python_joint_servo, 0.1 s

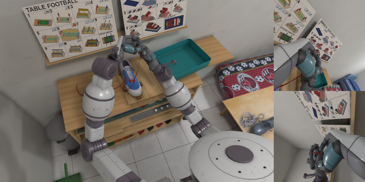R joints 69 9 -19 99 139 -24 27, 787 11 1198, -24 57 78, 96 24 13, 7, tips 24 39 133, 26 78 135, 9 54 93. L joints 91 24 -19 108 66 -67 81, 788 1 1236, 0 -98 -22, -100 0 0, 0, tips 24 -49 133, 28 -65 135, 9 -55 79. Torso joints 315. Base. Camera 176 271 1826, 51 -20 -84, -37 -93 0
right.servo_j([1.209, 0.157, -0.336, 1.728, 2.421, -0.421, 0.467])
right.gripper.move(0.007)
right.move_thumb(0.024, 0.039, 0.133)
right.move_index(0.026, 0.078, 0.135)
right.move_middle(0.009, 0.054, 0.093)
left.servo_j([1.586, 0.413, -0.334, 1.891, 1.147, -1.169, 1.406])
left.gripper.move(0.000)
left.move_thumb(0.024, -0.049, 0.133)
left.move_index(0.028, -0.065, 0.135)
left.move_middle(0.009, -0.055, 0.079)
torso.move(0.315)
base.move(0.000, 0.000, 0.000)

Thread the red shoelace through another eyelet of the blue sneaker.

right.servo_j([1.210, 0.158, -0.337, 1.730, 2.420, -0.419, 0.468])
right.move_thumb(0.024, 0.038, 0.133)
left.move_thumb(0.025, -0.058, 0.128)
left.move_index(0.030, -0.056, 0.130)
